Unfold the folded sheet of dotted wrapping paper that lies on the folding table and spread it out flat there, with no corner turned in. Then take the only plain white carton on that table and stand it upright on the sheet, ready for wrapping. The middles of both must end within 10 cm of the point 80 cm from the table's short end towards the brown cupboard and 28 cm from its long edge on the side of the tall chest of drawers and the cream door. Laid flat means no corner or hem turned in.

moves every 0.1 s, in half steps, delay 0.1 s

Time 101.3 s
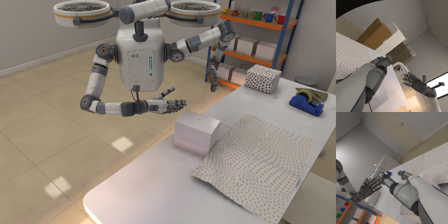C534 R502657515540506592591513460037t570589584i526638602m504645610r483636606l463615594e406671516 L545653558416507446446488583030t555396574i526356597m504347601r482355598l461380589e574595572

Rt492507496i501505495r500505495 Lm500500501
Rt495503499m500504496
R500506500t495502500m500502498 L500506500
R500516500r500500499e499514498 L500516500m500500499e500516500
R500528500m500501499e500528497 L500528500m500500499e499528498
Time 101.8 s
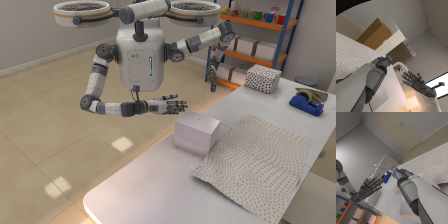C534 R502658515540506592591512460030t555604575i527644597m504653602r483645598l461620589e406672516 L545655558416507446446488583029t555396574i526356597m504348604r482355598l461380589e574596572

R500538500e500538497 L500536500m500500499e499538498
R500546500r500499500e501542502 L500544500m500501500e503544500
R500550500r500499500e501544502 L500550500m500501500e504548502
R500546500r499503495e501544502 L500548500m500496495e502548503
R500544500e500542500 L500544500e501544502
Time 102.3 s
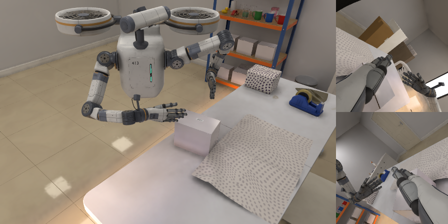C534 R502671515540506592591513460030t555604575i527644597m504653602r483639604l461621588e406683517 L545667558416506446446488583027t555396574i526356597m504353609r482355598l461380589e575608572

R500542500e500540500 L500542500e500542500
R500538500e502540499 L500538500e499538498
R500540500e502540499 L501540502e499540498
R500540500e500540500 L501540502e500542500
R500540500e500540500 L500540500e500540500
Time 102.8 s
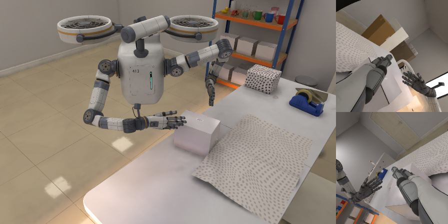C534 R502682515540506592591513460030t555604575i527644597m504653602r483642601l461621588e406694517 L545678558416507446446488583028t555396574i526356597m504350606r482355598l461380588e575620572

R500538500e500540500 L500538500e500538500
R500540500e500540500 L500540500e500540500
R500538500e502540499 L500538500e500538500
R500540500e502540499 L500540500e500540500
R500540500e500540500 L500540500e500540500
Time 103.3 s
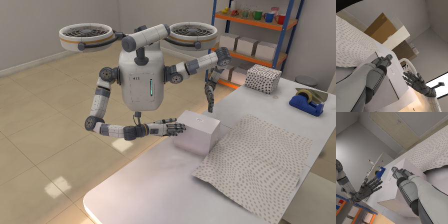C534 R502692515540506592591512460030t555604575i527644597m504653602r483642601l461621588e406705517 L545689558416507446446488583028t555396574i526356597m504350606r482355598l461380588e575630572

R500540500l499502497e499540498 L500540500e500540500
R500538500e500540497 L500538500e499538498
R500532500e499538496 L500532500e496532498
R500520500e499528496 L500522500e496524498
R500510500
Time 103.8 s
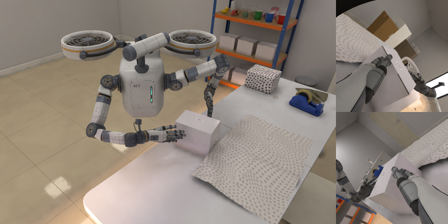C534 R502701515540506592591513460030t555604575i527644597m504653602r482642601l460621588e406715516 L545698558416506446446488583028t555396574i526356597m504350606r482355598l461380588e574640572

R500502500
hold
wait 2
E499501
E490508
E478518
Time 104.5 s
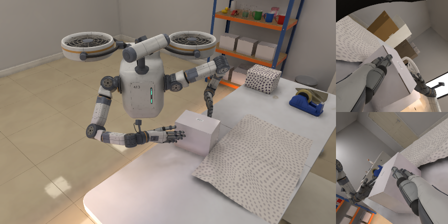C534 R502702515540506592591513460030t555604575i527644597m504653602r482642601l460621588e406715516 L545698558416507446446488583028t555396574i526356597m504350606r482355598l461380588e574640572

E473523
hold
hold
hold
hold
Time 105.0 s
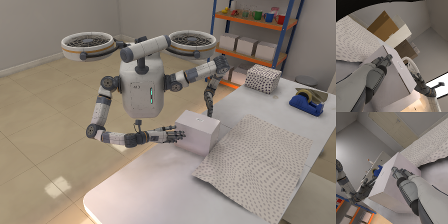C534 R502702515540506592591513460030t555604575i527644597m504653602r482642601l460621588e406715516 L545698558416507446446488583028t555396574i526356597m504350606r482355598l461380588e574640572

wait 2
Rr500499500
R500500503r500503496 L497502494
R504498513 L492504483
R508496520499498499500 L486504472e498494489
R510498526 L486502470e496494487
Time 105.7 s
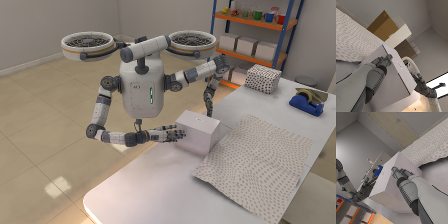C534 R502701517539506592591512460030t555604575i527644597m504653602r483642602l460621588e406716516 L543699554416506447446488583028t555396574i526356597m504350606r482355598l461380588e574639571

R510500526500500500500 L489502473e496492490
R510500523 L491500478e496494490
R509500516 L491500484e499498490
R509500513 L491500487
R511500512 L491500490
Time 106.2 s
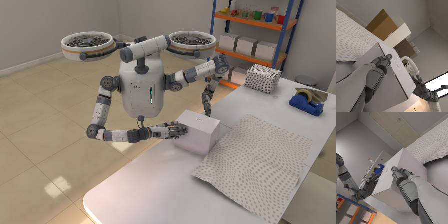C534 R505701523539507592591512460030t555604575i527644597m504654601r483642601l460621588e406717517 L540699549416507446446488583029t555396574i526356597m504349605r482355598l461380588e573638568

R512500511 L489502491m500497496
R511500509 L489500491m500502502
Rm501497504 L492500494m500500498
R504500507 Lm500501499
Ri500500499m501496505r500503495 Lm500503503
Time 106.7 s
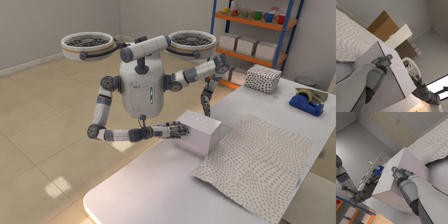C534 R507701523541507591590512458031t555604575i527644597m504656599r483642601l460621587e407717518 L539699547417507445444488582031t555396574i526356597m505344599r482355598l461380588e573637568

Ri500500499m501496505r500499500 Lm500503502
Ri500500499m501496505r500503496 Lm500505504
Ri500500501m501495505 Lm499505505
Ri500500501m501496504 Lm500507508
Rm501496504 Lm500506507
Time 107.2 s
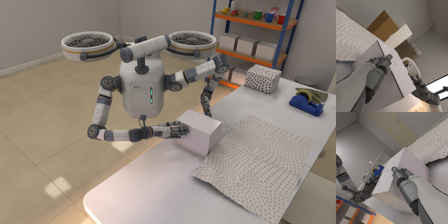C534 R507701524541507591590512459030t555604575i527644597m504653602r483642601l460621587e407717518 L539699547417507445444488582032t555396574i526356597m504343596r482355598l461379588e573637568

Lm500506508
Lm500506508
Lm500507508
Rr500499500l500500499 Lm500509510
R503498506r499503496 L493500498m500509510
R508498509 L490500495m500510511
R509498510l500500499 L487498495
R508494512 L489494494m500510512
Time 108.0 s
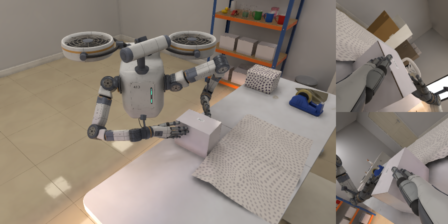C534 R507701524542507591590512458030t555604575i527643597m504653602r483642602l461620589e407717518 L539699547417507444444488582031t555396574i526356597m504344597r482355598l461379588e573637568

R505488512m502497504r500503496 L490488495
R504478510l499504495 L492478497m501511513
R502468509m504496505 L492468497m502511513e485478478
R504458510 L492460497i501501501m502510512e480472472
R505452509m505495506 L492454497m502511513
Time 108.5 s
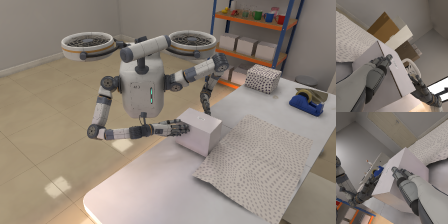C534 R508696524542507590589513457031t555604575i527643597m502655600r483642601l461620589e407715515 L539694547418508443443488581032t555396574i526356596m503343597r482355598l461379588e570632564

R504450510 L490452498m502512514
R502452509 L492454497l499498497
R504460510m505495506 L492462497m502513515
R504468510m505495506 L492470497m502514515
R504482510 L492482497
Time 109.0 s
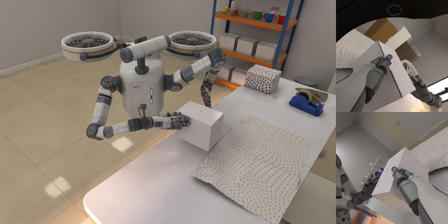C534 R508685524543507590589513457031t555604575i527643597m503655600r483642601l461620589e408711511 L539683547418508443443488581032t555396574i527357597m504343597r482355598l460379588e563624560

Rm505495506 Li499500500m502515515l500498497
hold
Ri500501499m505494507 Lm502516515
Rr500503496 Lm502517516
Ri499500500m504493508r499503495 Lm502517516
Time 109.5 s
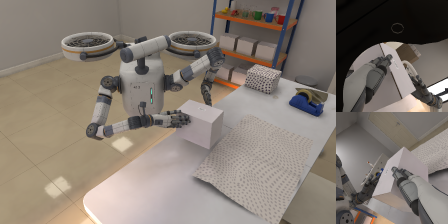C534 R508684523543507590589513456032t555604575i527644596m505656599r483642601l460620589e408710510 L539681547418508443442488581030t555396574i526357597m504345600r482355598l461379588e563624559

Ri500499500r499504495
Rm504493508r499504494 Lm502517516
Ri501500500m504493508r500499500
Rm504492508r500499500 Lm502517516
Ri500500501r500499500 Lm502517516
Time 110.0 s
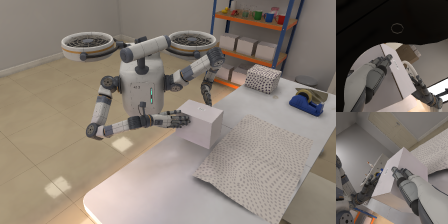C534 R508684523544507590589513456031t555604575i527644596m505656600r482641602l460620589e408710510 L539681547419508442442488580030t555396574i526357597m505346601r482355598l461379588e563624559

Rm504491508r500505494e501478483
R505496514m503490509e489458473
Ri500501499e490454471
Ri500501498m503491509e494456473
R508498512r500499500l500502497e500462476
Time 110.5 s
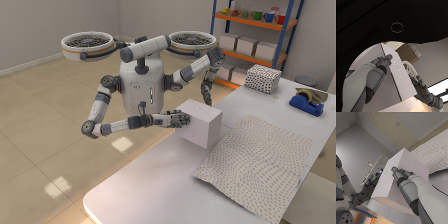C534 R508684524544507590589513456029t555604575i527644596m505651603r483643601l460620588e402701505 L539681547419508442442488580029t555396574i526357597m505347602r482355598l461379588e563624559

R511498512e511478485 L495498494
R516498512500490497500i500501498m504492508r500499500 L503498492m501516515
R525498513500492497500i500501498r499505494 L513500488e494492503
R535498512501494499500i500502497 L523500484497514503500
R543498509501496499500i500502497m503494506 L532498482497516503500m502516515
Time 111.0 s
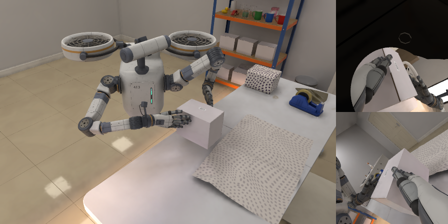C534 R511684523545507589588512454027t555604575i527641600m505649606r483640603l461620589e404697502 L542682546418508443442488581030t555396574i526357597m504346602r482355598l461379588e563623560

R552500510500498497500m503495505 L541498476
R558498510500500497500m503496505r500503496 L547498474500514503500
R563498510500502500500 L552496471500516503500
R569498508500502500500m503496504 L558496469497516503500
R575498508501502499500m503498503 L562498468497516503500e512512511
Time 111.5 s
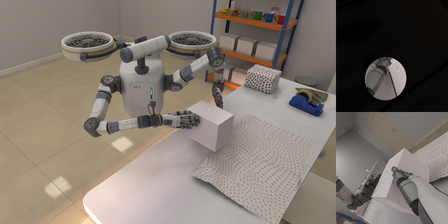C534 R525684522553508585584513447027t555604575i526641600m505651605r483642601l461620589e414693499 L557681540416508446446487583030t555396574i526357597m504346601r482355598l461379588e563624559

R577496508500504497500m503498502 L564498466498516504500
R579496509500504497500m503498503 L564498466498516504500
R579498509500504497500m503492508 L565498468500516503500m502517516
R579498509500504500500m503492508e575478502 L562498468500516503500
R577496511500504500500i500502497m504493507e573466504 L561498469e526534525
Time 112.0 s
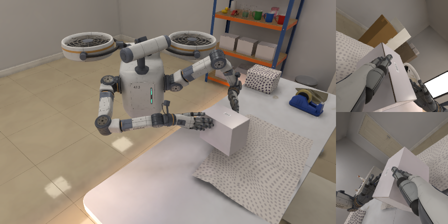C534 R542684520561507579578512438029t555604575i526641600m504654602r483642601l461620588e426689497 L576682533413508451450487586030t555396574i526357597m505346601r482355598l461379588e567628561

R576494512500504497500m504497503e573472509 L558498469498514504500m502518516e527538532
R573494512500502497500e571486516 L554498473497516503500m501518516e528544534
R567496512499502499500e567496520 L549500474e527548532
R560496516499502499500m505496504 L542500478500512503500m500519517e524550529
R553498517500500497500i501503496 L535502482500512503500m500519517e522554524
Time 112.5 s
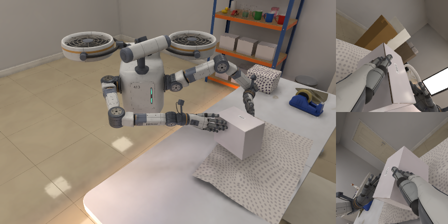C534 R561684517570507571570512430029t555604575i526641600m503654601r483642601l461621588e445675499 L595682526411508455454488588030t555396574i526357597m505346601r482355598l461379588e574640570

R546504518501498499500 L528510483500512503500e520558517
R536514519500496500500i501503496m505495505 L519518485500512503500m501519517
R523520520499494499500i501503495 L506524492
R515526519500494497500i501503495 L497530497
R508528520i500503495m504495506 L490534498m501520517
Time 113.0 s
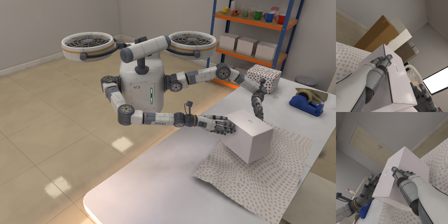C534 R570689516573507568567513426030t555604575i527642599m505654600r483642601l461621588e452680503 L603686522411508456455488589030t555396574i526357597m504346601r482355598l461379588e578652573

R506530522i500502495 L489536499
R503530521i500503494 L487536501
R502528523i500503494m504494507 L486536502m501519516
R502524520i500500499 L484534501m501519516
R502520520i500499502 L484528501
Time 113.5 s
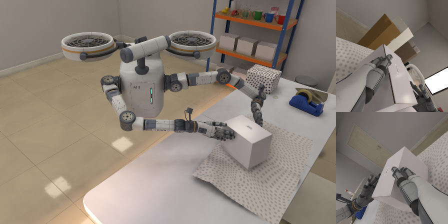C534 R571698516574507567566513426033t555604575i527646592m505656598r483642601l461621588e452691506 L604695522411508456455488589029t555396574i526357597m505348603r482355598l461379588e580660573

R502512520i500499503m504493508 L486520502
R503504519i500499503m504493509 L486512502
Ri500498503m503493509 Lm500518516
Rm501491510
Rm500492510 Lm500517516
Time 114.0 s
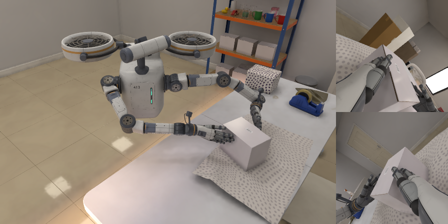C534 R571702517574507567566512426032t555604575i527644596m507656598r483642601l461621588e452695508 L604699522411508456455488589029t555396574i526357597m505348603r482355598l461379588e580663573

R503494519500490500500m500492510 Lm500517515
Rm499490511
Rm499488512 Lm501516515
Rm499488512 Lm501517515
Rm499491509
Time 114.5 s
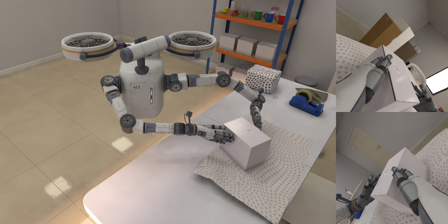C534 R571702516574507567566512426029t555604575i527643597m506652604r483642601l461621588e452695508 L604699522411508456455488589030t555396574i526357597m503346602r482355598l461379588e580663573

Rm498494506 Lm502517515
Rm498495505l500499500 Li501500500m502517516
Rm498495504 Lm502518516
R502496517m498496504 L486500499
R498496515m498497503l499504495 L490500501
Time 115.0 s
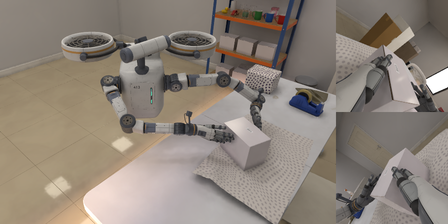C534 R571701517574507567566511426028t555604575i527643597m505651604r483642601l461618591e452695508 L604699522411508456455488589030t555396574i527356596m504346601r482355598l461379588e580663573

R491496514m498496504 L493500501500508503500m502518516
R485496511m498497503l499504495 L496500501500502503500
R481496506 L498500504500498503500
R477496499 L503500506500496503500m500514511
R471496492 L507496510499492501500m500508506
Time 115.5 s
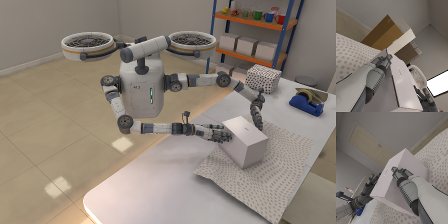C534 R566701517572507569568512428028t555604575i527643597m503649606r483642601l461620588e448695506 L606699522412507452452488587022t555396574i527356597m506361615r482355598l461379588e580662574

R456492481m501500500 L513490520499482501500m500499499
R442488475500498500500m501504496r500499500 L515486535500472500500m499486489
R435486473r500503496 L511482544500472500500m499484486
R431486468500502500500m501504496 L503476554499478499500m499488489
R427484464500504500500 L494472565499482499500m500494494
